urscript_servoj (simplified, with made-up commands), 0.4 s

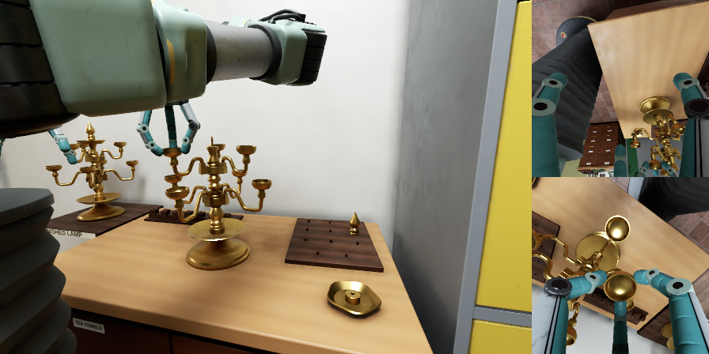R joints 104 45 -77 118 -122 135 131, 407 -210 1169, 1 -3 -100, 26 96 -3, 40, tips 0 -28 146, 24 14 146, -24 14 146. L joints 89 30 -64 106 -117 125 40, 429 73 1153, -14 -28 -95, 99 4 -15, 142, tips 0 82 147, 71 -41 147, -71 -41 147. Torso joints 430. Base. Camera -133 -395 1198, 98 -2 -18, -3 -100 -2
right: servoj([1.8089, 0.7893, -1.3499, 2.0642, -2.1309, 2.3522, 2.2912])
right: rq_move(183)
right: set_thumb([0.000, -0.028, 0.146])
right: set_index([0.024, 0.014, 0.146])
right: set_middle([-0.024, 0.014, 0.146])
left: servoj([1.5448, 0.5260, -1.1117, 1.8501, -2.0350, 2.1857, 0.6998])
left: rq_move(0)
left: set_thumb([0.000, 0.082, 0.147])
left: set_index([0.071, -0.041, 0.147])
left: set_middle([-0.071, -0.041, 0.147])
set_torso([0.430])
set_base([0.000, 0.000, 0.0000])

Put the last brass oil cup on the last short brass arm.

right: servoj([1.8366, 0.7911, -1.3510, 2.0532, -2.1194, 2.3702, 2.2724])
right: rq_move(163)
right: set_thumb([0.000, -0.033, 0.146])
right: set_index([0.029, 0.017, 0.146])
right: set_middle([-0.029, 0.016, 0.146])
left: servoj([1.5448, 0.5262, -1.1112, 1.8510, -2.0348, 2.1859, 0.7005])
set_base([0.000, 0.000, -0.0006])
